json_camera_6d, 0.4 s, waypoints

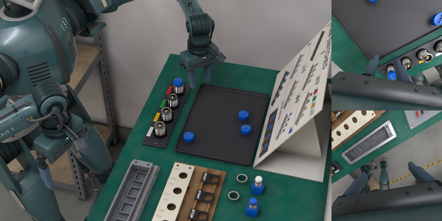R -227 128 1273, 4 73 68, -57 58 -58, 110. L 105 -91 1708, 5 73 68, -87 37 -33, 41. Base. Camera 1195, -4 -73 -68
{"right": {"position": [-0.227, 0.128, 1.273], "rotation": [0.824, 0.361, -0.438, -0.565, 0.583, -0.583], "gripper": 0.110}, "left": {"position": [0.105, -0.091, 1.708], "rotation": [0.495, 0.576, -0.651, -0.868, 0.370, -0.333], "gripper": 0.041}, "base": [0.000, 0.000, 0.000]}

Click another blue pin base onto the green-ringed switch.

{"right": {"position": [-0.227, 0.128, 1.273], "rotation": [0.824, 0.361, -0.437, -0.565, 0.584, -0.583], "gripper": 0.110}, "left": {"position": [0.192, -0.054, 1.664], "rotation": [0.820, 0.361, -0.443, -0.570, 0.584, -0.578], "gripper": 0.041}, "base": [0.000, 0.000, 0.000]}
